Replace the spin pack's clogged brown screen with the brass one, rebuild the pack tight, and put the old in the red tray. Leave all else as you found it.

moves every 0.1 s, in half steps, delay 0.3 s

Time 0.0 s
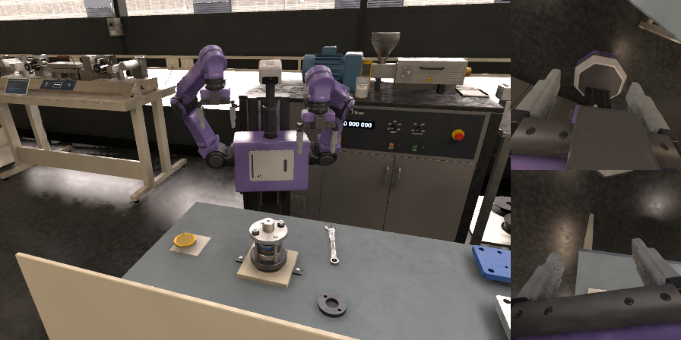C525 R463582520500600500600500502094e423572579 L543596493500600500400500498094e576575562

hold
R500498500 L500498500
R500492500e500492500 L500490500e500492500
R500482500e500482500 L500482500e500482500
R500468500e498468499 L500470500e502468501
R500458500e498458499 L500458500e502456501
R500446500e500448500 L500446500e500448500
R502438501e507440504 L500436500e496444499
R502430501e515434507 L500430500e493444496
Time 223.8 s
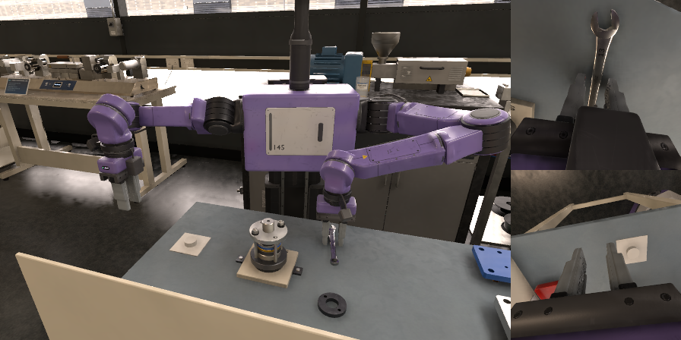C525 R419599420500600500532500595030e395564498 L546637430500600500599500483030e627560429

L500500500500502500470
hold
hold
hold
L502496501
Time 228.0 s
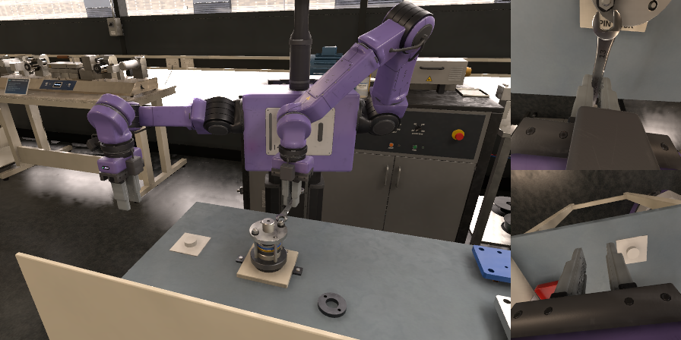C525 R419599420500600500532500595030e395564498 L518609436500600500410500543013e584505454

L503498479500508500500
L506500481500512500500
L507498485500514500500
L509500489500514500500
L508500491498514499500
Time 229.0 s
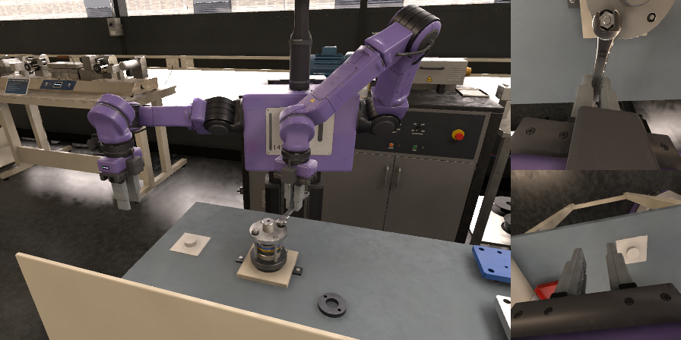C525 R419599420500600500532500595030e395564498 L519609431500600500415500552013e586507450

L509500492500514500500
L516500488500526500500
L521500481500538500500
L523500480500542500500
L522500477499544502500e538520475
L521500476497544500500e538522475
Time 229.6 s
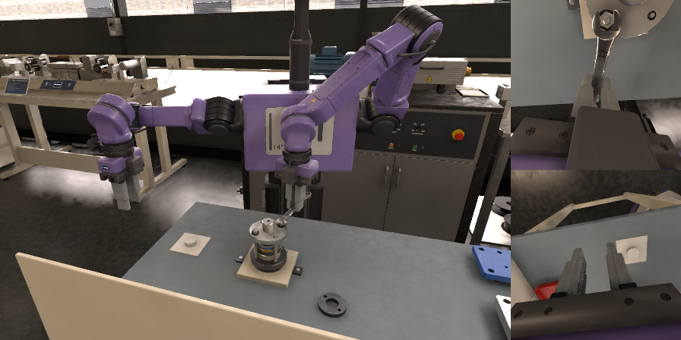C525 R419599421500600500532500595030e395564498 L520609430500600500418500557013e587507449

L519498475497544500500e536524473
L518498473498544499500e531522477
L517498475500544500500
L515498473500544500500
L514498472500544500500
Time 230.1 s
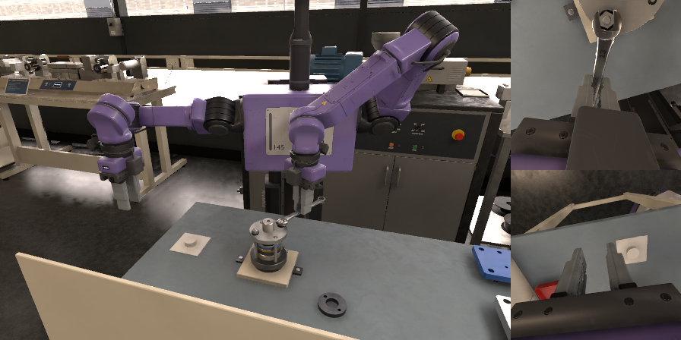C525 R419599420500600500532500595030e395564498 L525609427500600500438500578013e594511445

L512498471499544502500
L509500471499544502500
L508500470499544502500
L505500470497544500500
L505498470497544500500
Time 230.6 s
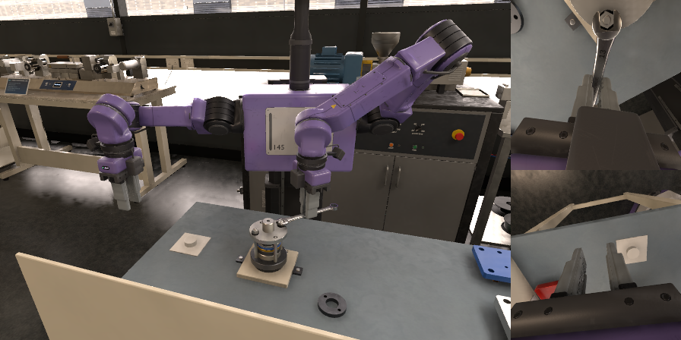C525 R419599420500600500532500595030e395564498 L528609422500600501463499593013e600515441

L502498470497544500500e516528479
L501498469499544502500
L499498470499544502500
L498498469499544502500
L495498469499544502500
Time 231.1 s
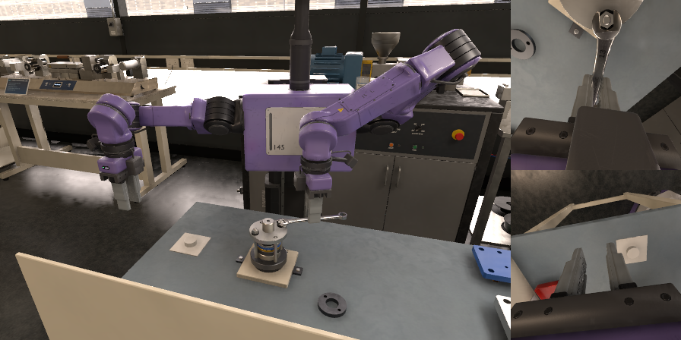C525 R419599420500600500532500595030e395564498 L529609416500600501495499600013e604521436

L494498471499544502500
L491498471499544502500
L490498472499544502500
L488498471499544502500
L487498473499544502500e496532480
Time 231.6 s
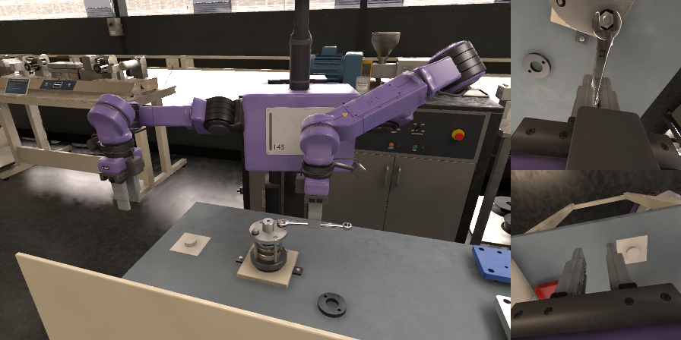C525 R419599420500600500532500595030e395564498 L529609410500600501521499598013e604525433

L485498474499544502500
L483498474499544502500
L481498476499544502500
L480498477499544502500
L479498479499544502500
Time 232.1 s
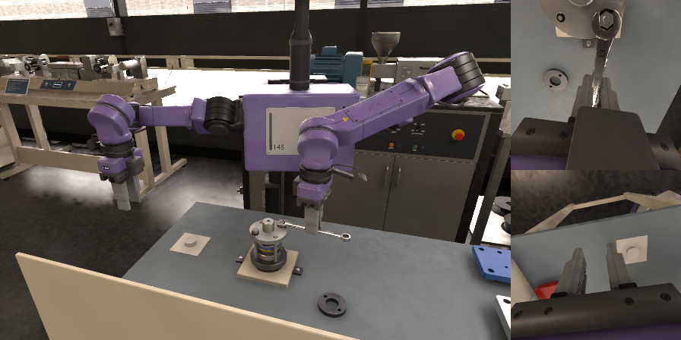C525 R419599420500600500532500595030e395564498 L527609405501600501549499587013e604531430

L477498480499544502500
L476500482499544502500
L475500483499544502500
L473500485499546502500e483528486
L473500485499546502500
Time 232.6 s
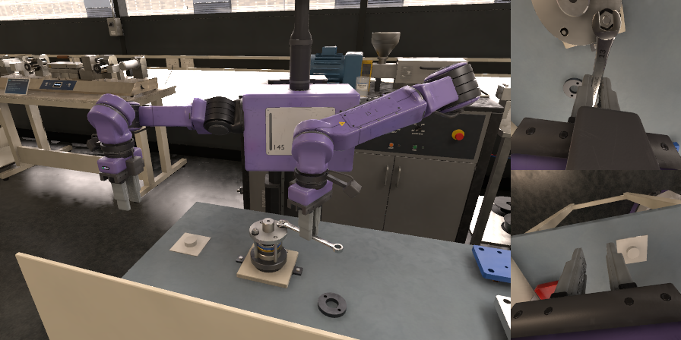C525 R419599420500600500532500595030e395564498 L524609400501600501572499569013e601535427

L472500486499546502500
L472500489499544502500
L475498492499536502500
L480500496499526502500
L486500498499520502500
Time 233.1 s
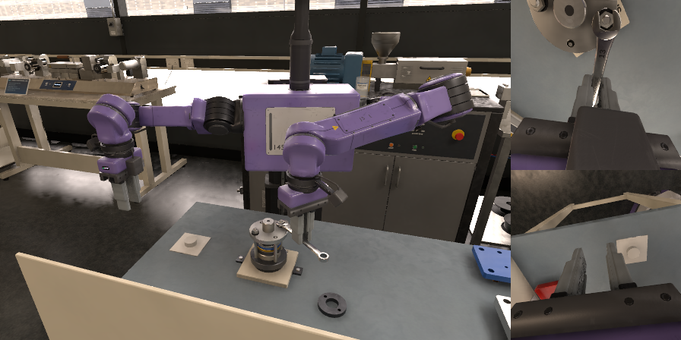C525 R419599420500600500532500595030e395564498 L520609397501600500589499545013e597540424

L487500499499518502500
L487500499500516500500
L487500499502516501500
L487500499502516501500
L487500499500516500500
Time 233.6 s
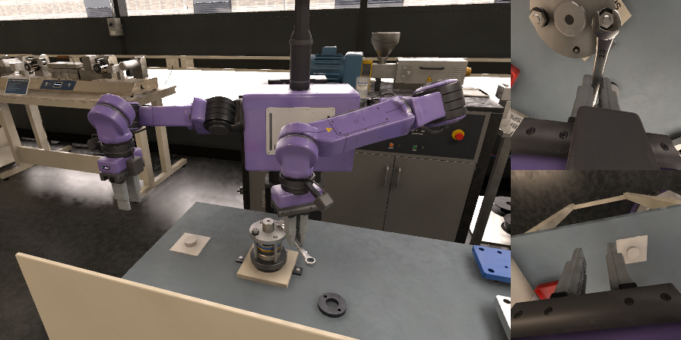C525 R419599420500600500532500595030e395564498 L516609395501600500596499528013e594542423

L487498499500516500500
L487498499500516500500
L489498501500516500500
L486498501500518503500
L500500500500500500500
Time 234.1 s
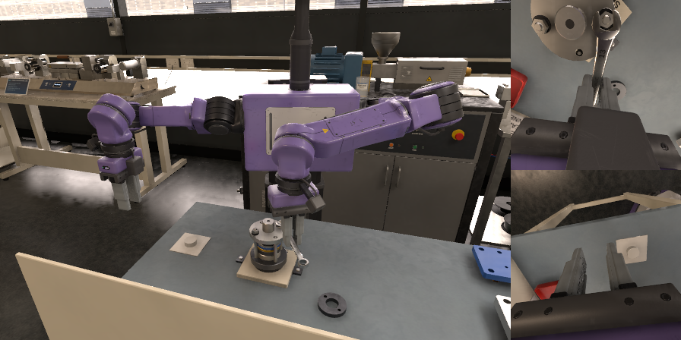C525 R419599420500600500532500595030e395564498 L514609395501600500598499518013e592543423

hold
hold
hold
hold
L499498502500502500500
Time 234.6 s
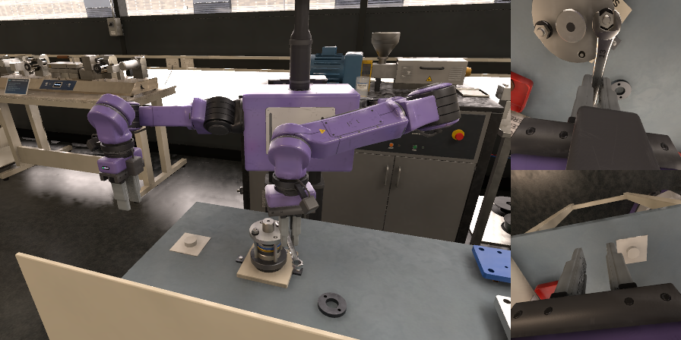C525 R419599420500600500532500595030e395564498 L513609394501600500599499514013e591543423

L492498501500512500500
L483498501500522503500
L483500501500522503500
hold
hold
hold
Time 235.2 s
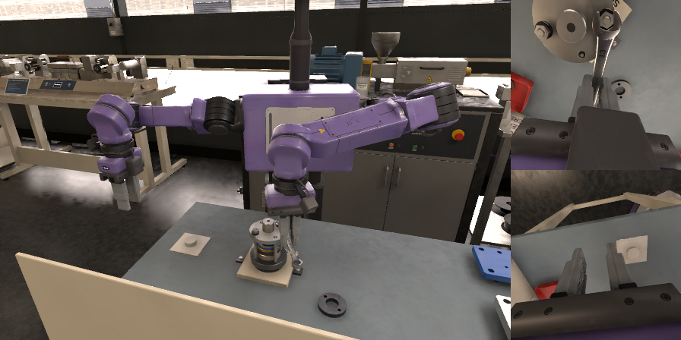C525 R419599420500600500532500595030e395564498 L513609394501600500599499511013e591543423

hold
L486500501499512502500
R496502502 L483500501499516502500
hold
R494502500
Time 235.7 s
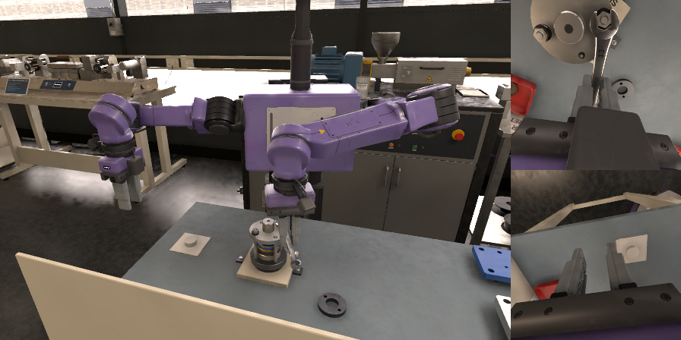C525 R420599420500600500532500595030e395564498 L513609394501600500600499507013e590544423

R494502498 L483498501500510503500
hold
hold
hold
L490498502499498504500
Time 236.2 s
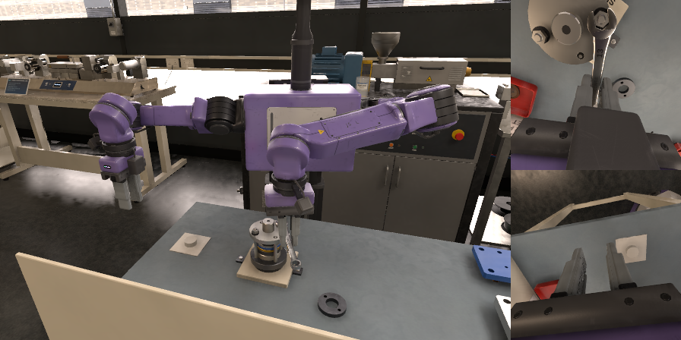C525 R420598420499600500532500595030e395564498 L513609394502600500600498503014e589544422

L497498503499486504500
L506498502499476504500e520496501
L513498501499472502500
L518490492500478500500
L521480479500484500500
R503500500 L515460468500488500500
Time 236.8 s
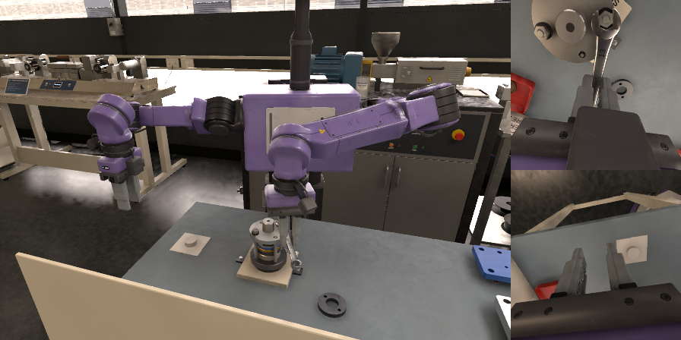C525 R419599420500600500532500595030e395564498 L513609394500600500599500511013e591543423

L503446460500484500500
L480452456500462500500
R500500500 L461476456500442500500
L457514468500448500500e442508500
R497500500 L462542483e457522495
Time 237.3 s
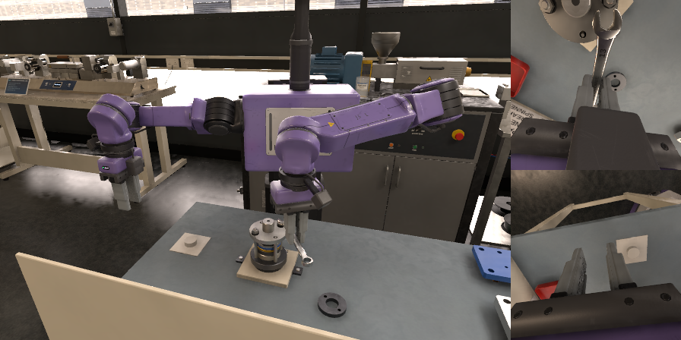C525 R419599420500600500532500595030e395564498 L516603389500600500597500523013e592541423

L473550500e475526492
L480540511499496502500e485516495
L488522514e494508498
hold
hold
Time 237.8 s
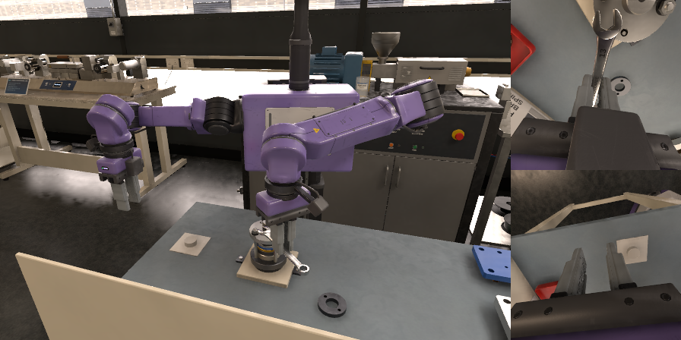C525 R419599420500600500532500595030e395564498 L508608385500600500588500547013e582543423

hold
hold
L495500506
L488500514
L483500520
L483500520501500498500
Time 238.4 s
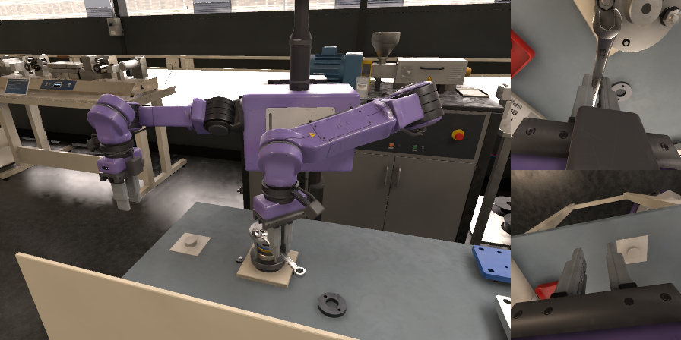C525 R419599420500600500532500595030e395564498 L507609386500600500588500547013e582543423

L488498514
L493498508
hold
hold
hold
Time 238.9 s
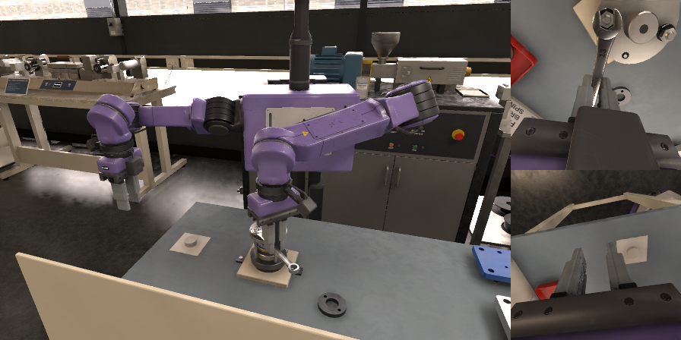C525 R419599420500600500532500595030e395564498 L504609389501600500588499547013e580542424

hold
L491500498500514500500
L484500494500526500500
L475500492500538500500
L472500492500542500500
L471500494500544500500
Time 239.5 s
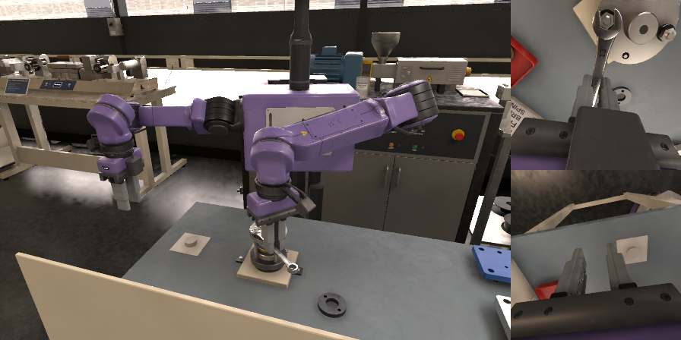C525 R419599420500600500532500595030e395564498 L504609389501600500589499545013e580542424

L471500494499544502500
L470500495500544503500e474526499
L470500498500544503500e474524499
L467500498500546503500e473526500
L500500500500492500500e507494501
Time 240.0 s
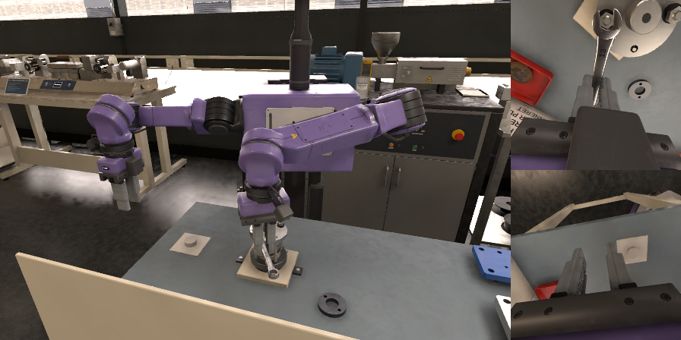C525 R419599420500600500532500595030e395564498 L499609387501600500599499516013e573547424

hold
R487506499
hold
R503498500
L494500500499508504500
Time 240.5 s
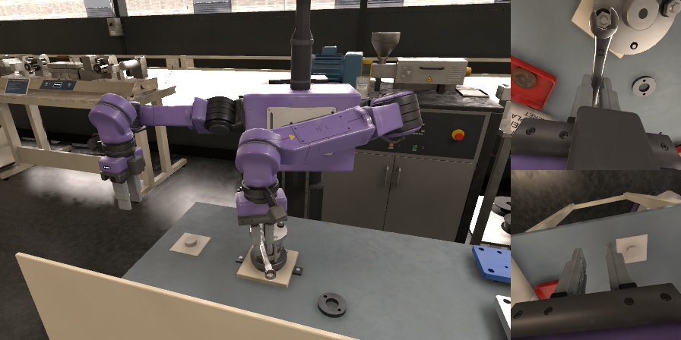C525 R419599420500600500532500595030e395564498 L499609387502600501599498515013e572547424

L489500501499516507500
L486500501499520507500
hold
L486500501
L486502501500510503500
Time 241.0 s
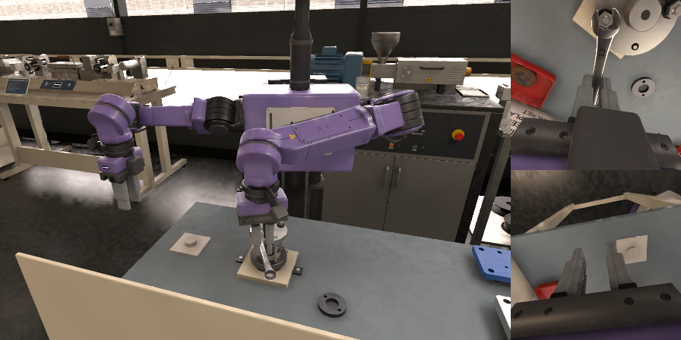C525 R419599420500600500532500595030e395564498 L499609387501600500599499515013e573547424

hold
hold
L493502502500496503500
L502502501500486503500
L510502498500478503500
L517498493500480503500
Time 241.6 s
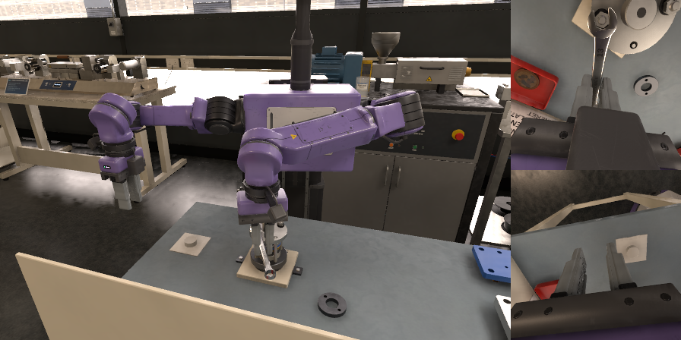C525 R420598420500600500532500595030e395564498 L499609387500600500599500511014e573547424

L520486486500484503500
L526466480500490500500
L535452493500500500500
R501500498 L549446516500506500500
L569458549500514500500e590464504
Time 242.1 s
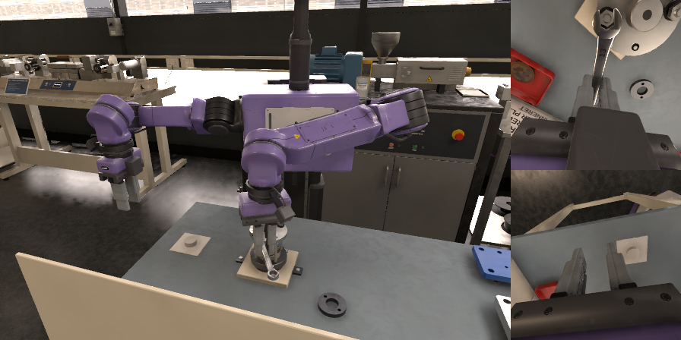C525 R419599420500600500532500595030e395564498 L500608386498600500597502522013e577545423

L585474579500518500500e611468506
L593490597501522498500e620476511
R502498501 L597496605501522498500e619478519
L596500609501524498500e614484525
L596500609501524498500e611488530
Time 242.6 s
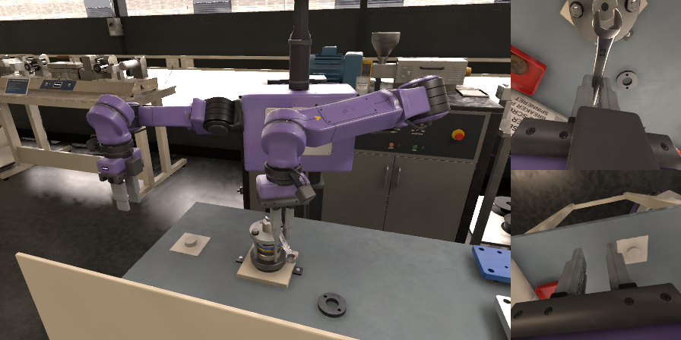C525 R419599420500600500532500595030e395564498 L510601390498600499598502518013e588540424

R499500502 L596500609501524498500e607494535
L597504608503524500500
L595520604503524500500
L589544596501526498500
L571576577503522497500
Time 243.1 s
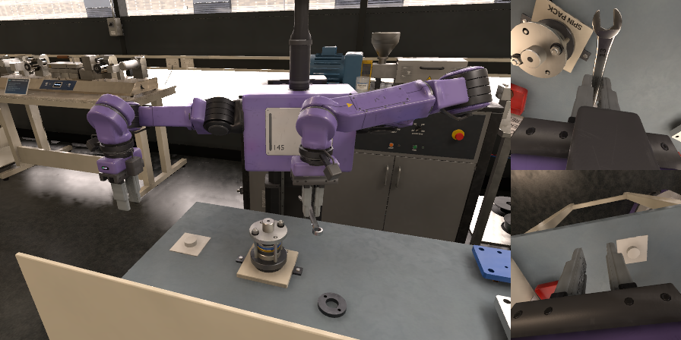C525 R419599420500600500532500595030e395564498 L528600411498600499600502502013e611536429

L549604556503518497500e540558500
L528624532501512498500e519570484
L512630516500510500500e507574477
L505616507e496566478
L502598504500506500500
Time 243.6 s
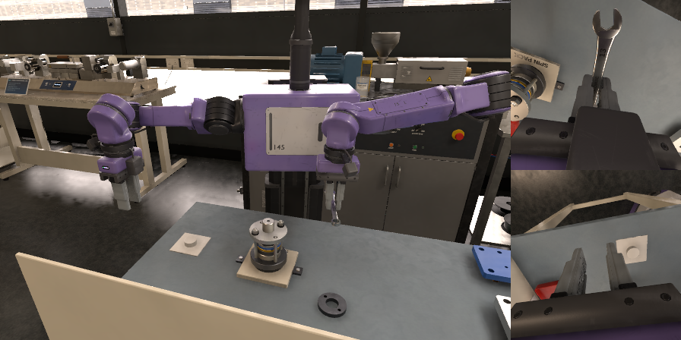C525 R419599420500600500532500595030e395564498 L545612429499600500599501486013e628544434

L500572503
L499554502
L500540500
L500532500
L500522500
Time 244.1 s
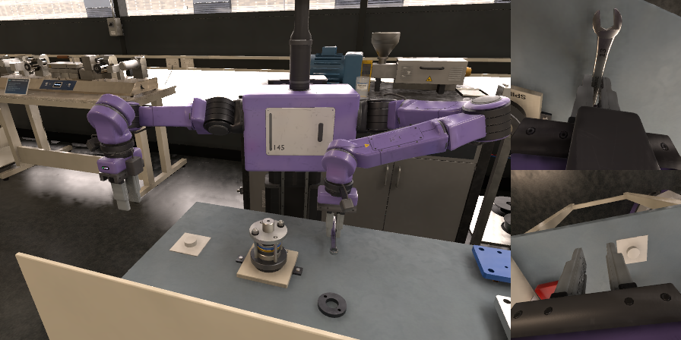C525 R419599420500600500532500595030e395564498 L546632430499600500598501482013e627553430

hold
hold
hold
hold
hold
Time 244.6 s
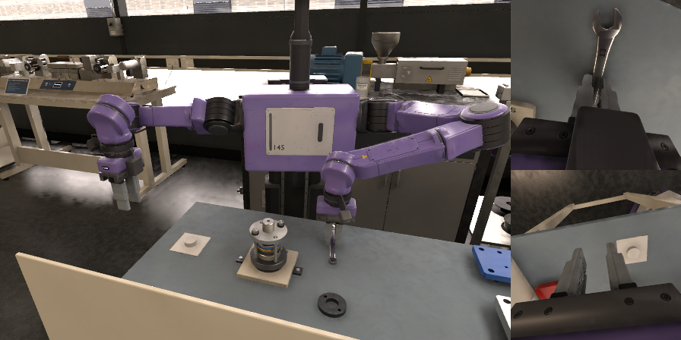C525 R419599420500600500532500595030e395564498 L546638430499600500598501481013e626557429

hold
L501500498
hold
hold
L500500500
hold
hold
L500500500499500502537
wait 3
L500492500
L500478500
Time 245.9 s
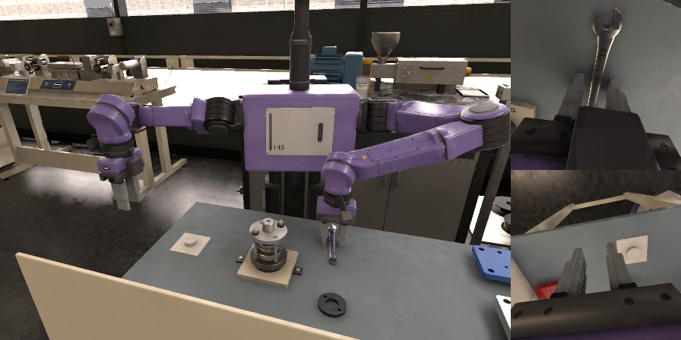C525 R419599420500600500532500595030e395564498 L546638430499600500598501481048e626557429

L501454498e511480509
L505428497
L514406491
L527392481
L542386470e550454549
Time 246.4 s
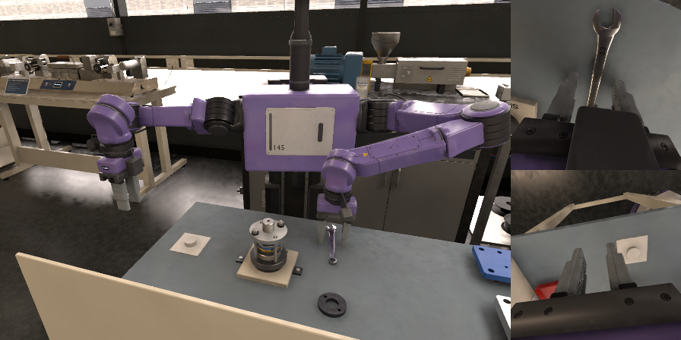C525 R419599420500600500532500595030e395564498 L546635430499600500598501481050e627555430

L555388461e553466554
L563394454
L563404454
L555420461
L542440470501500498500
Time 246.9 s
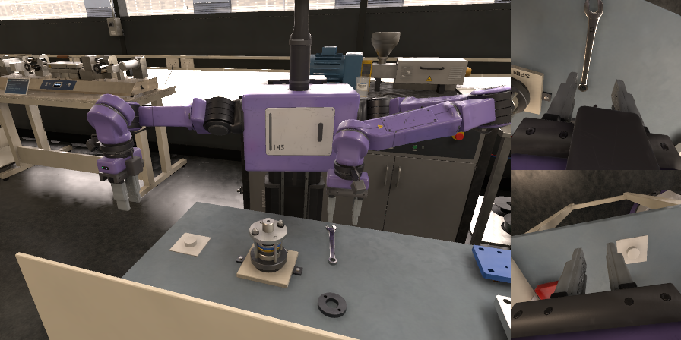C525 R419599420500600500532500595030e395564498 L551615426498600499598502481050e634547437

L526460480
hold
hold
L501498498
hold
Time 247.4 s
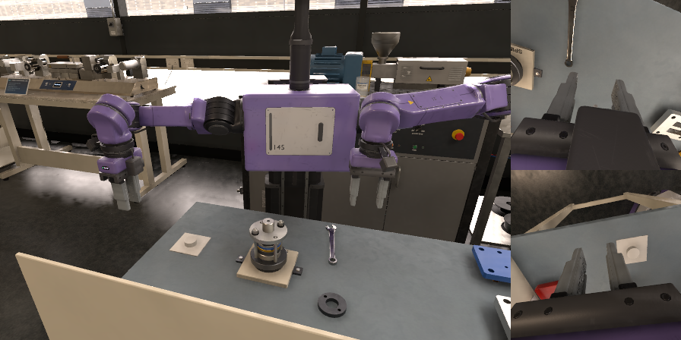C525 R419599420500600500532500595030e395564498 L562600418498600500598502481050e642543446

hold
hold
hold
hold
hold
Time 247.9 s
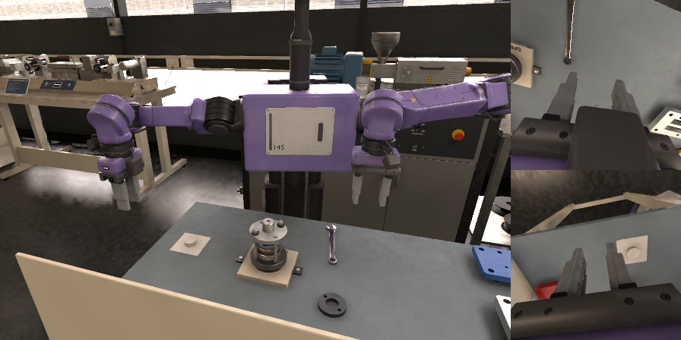C525 R419599420500600500532500595030e395564498 L562599418499600500598501482050e642543446

hold
hold
hold
hold
hold
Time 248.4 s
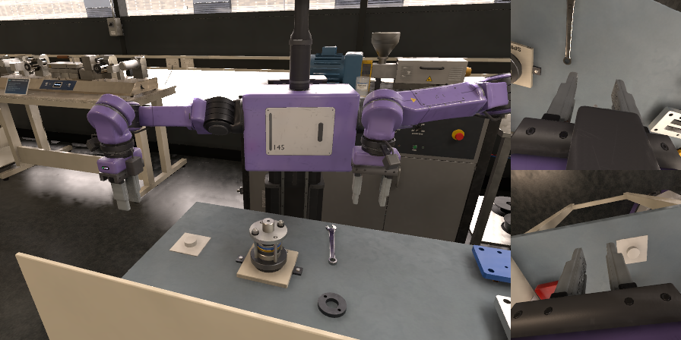C525 R419599420500600500532500595030e395564498 L562599418499600500598501482050e642543446

done
